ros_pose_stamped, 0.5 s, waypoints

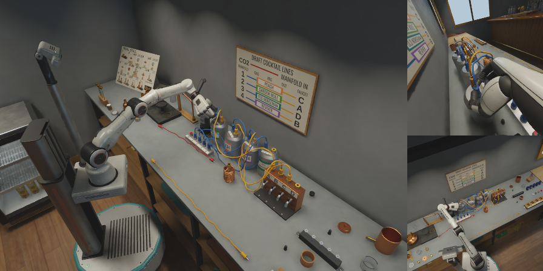R 831 256 1005, 71 -16 -69, -18 -98 4, 1, tips 25 50 153, 26 82 155, 9 63 90, -14 59 80, -31 59 72. Base. Camera 492 -1254 2029, 12 78 -61, 98 -19 -6
pose: {position: {x: 0.8313, y: 0.2555, z: 1.0046}, orientation: {x: 0.916, y: -0.077, z: 0.390, w: 0.055}}
gripper: {position: 0.0014}
thumb: {thumb_x: 0.0251, thumb_y: 0.0497, thumb_z: 0.1534}
index: {index_x: 0.0258, index_y: 0.0819, index_z: 0.1550}
middle: {middle_x: 0.0093, middle_y: 0.0629, middle_z: 0.0898}
ring: {ring_x: -0.0142, ring_y: 0.0590, ring_z: 0.0803}
little: {little_x: -0.0309, little_y: 0.0589, little_z: 0.0725}
base: {forward: 0.0000, left: 0.0000, turn_left: 0.000}

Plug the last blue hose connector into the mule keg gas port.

pose: {position: {x: 0.8294, y: 0.2559, z: 0.9765}, orientation: {x: 0.918, y: -0.077, z: 0.386, w: 0.057}}
gripper: {position: 0.0000}
thumb: {thumb_x: 0.0295, thumb_y: 0.0803, thumb_z: 0.1364}
index: {index_x: 0.0322, index_y: 0.0546, index_z: 0.1372}
middle: {middle_x: 0.0093, middle_y: 0.0639, middle_z: 0.0893}
ring: {ring_x: -0.0142, ring_y: 0.0603, ring_z: 0.0793}
little: {little_x: -0.0302, little_y: 0.0586, little_z: 0.0722}
base: {forward: 0.0000, left: 0.0001, turn_left: 0.000}
